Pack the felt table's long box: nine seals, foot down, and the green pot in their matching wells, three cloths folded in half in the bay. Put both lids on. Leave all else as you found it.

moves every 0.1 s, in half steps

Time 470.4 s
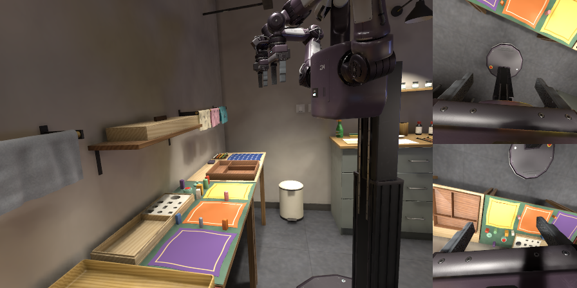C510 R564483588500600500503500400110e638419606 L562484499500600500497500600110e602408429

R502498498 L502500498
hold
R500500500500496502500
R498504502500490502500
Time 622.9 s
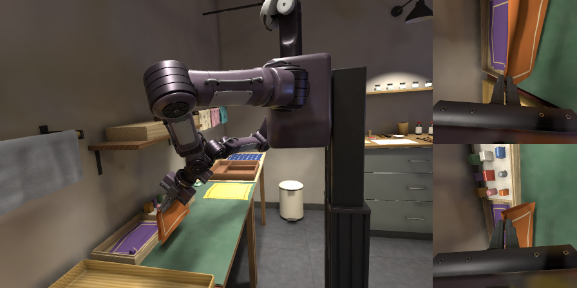C510 R459587502436575517572566480003e555551561 L445587452436575517572566480003e479491376

R474498461503500510500 L476498461503500510500e535518439
R481498468501500508500 L481498468503500508500e532518449
R486498476501500506500 L486496478501500506500e522514466
R491498487502500504500 L492498485501500506500e516510480
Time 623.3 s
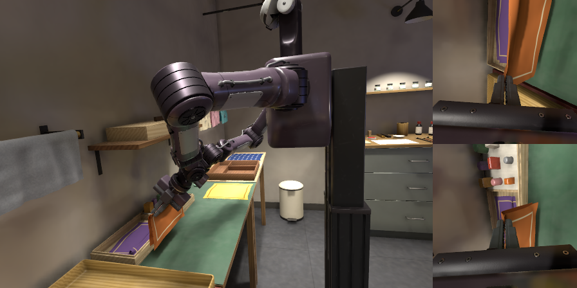C510 R455587496433571519569570481003e543546561 L441587446433572518569570481003e486494365

R497498494 L495498493
hold
hold
hold
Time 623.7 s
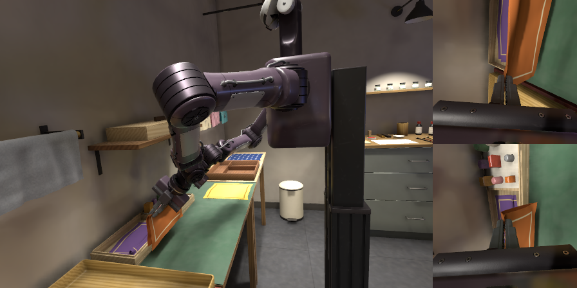C510 R454587495432571519568570481003e542545560 L440587445432571519568571482003e487494363

hold
hold
R504500500
hold
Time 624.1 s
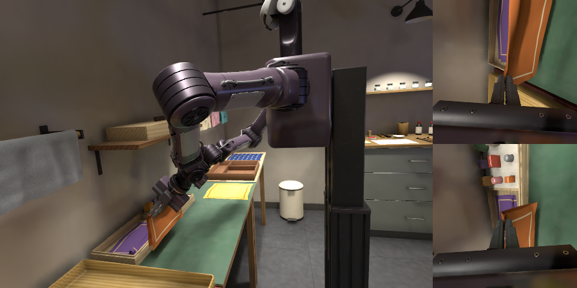C510 R454587495432571519568570481003e542545560 L440587445432571519568571482003e487494363

R502498500
hold
hold
hold
hold
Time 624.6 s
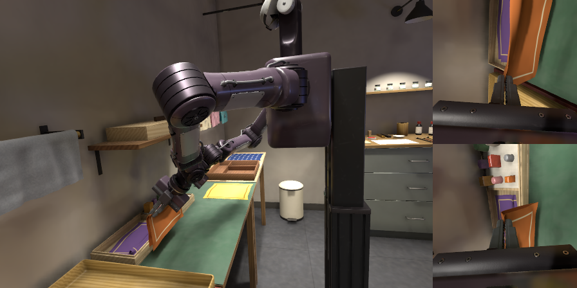C510 R454587495432571519568570481003e542545560 L440587445432571519568571482003e487494363

hold
hold
R496498504500500504500 L496498502500500502500
R487496505501500506500 L487498505500500504500e498510504
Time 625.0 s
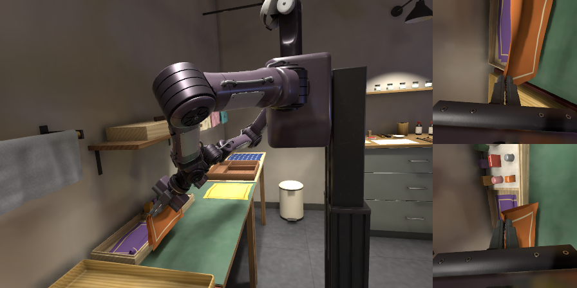C510 R454587495431570519568571481003e541545561 L439586445431570519568571482003e487494363

R477496508501500506500 L477496510501500506500e500518502
R469496509501500508500 L469496511503500508500e500520500
R460494514503500512500 L461494512503502512500e500522504
R454494515505500513500 L454494513504502515500e493514511
